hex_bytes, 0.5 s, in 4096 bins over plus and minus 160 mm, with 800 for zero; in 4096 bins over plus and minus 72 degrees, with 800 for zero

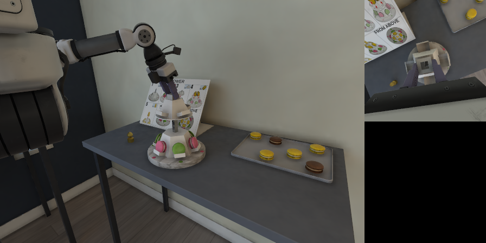R -44 129 687, 32 90 29, 65 1 -76, 34. Base. Camera 1225, -2 32 95, 100 5 0

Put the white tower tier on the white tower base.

70A80EA00800800800C8E800800800
